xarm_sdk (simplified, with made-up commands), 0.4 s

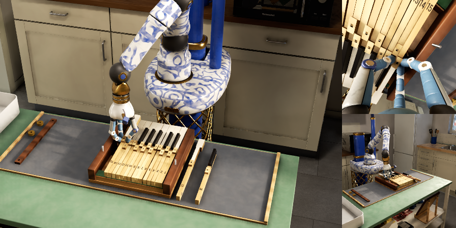R 488 -72 86, 12 4 -99, -1 -100 -4, 11, tips 0 -18 147, 7 9 144, -7 9 144. Base. Camera 1909 507 1197, -80 -23 -55, -27 96 1
arm.set_servo_cartesian([488.1, -72.1, 86.4, -177.9, -7.1, -0.8])
arm.set_gripper_position(67)
arm.move_thumb(0.0, -18.2, 146.6)
arm.move_index(7.0, 8.5, 144.0)
arm.move_middle(-7.5, 8.7, 143.7)
base.move(0.0, 0.0, 0.0)

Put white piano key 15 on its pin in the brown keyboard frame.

arm.set_servo_cartesian([487.9, -72.1, 86.5, -177.9, -7.1, -0.8])
arm.set_gripper_position(170)
arm.move_thumb(0.0, -24.2, 146.1)
arm.move_index(18.4, 11.7, 146.4)
arm.move_middle(-18.4, 11.9, 146.1)
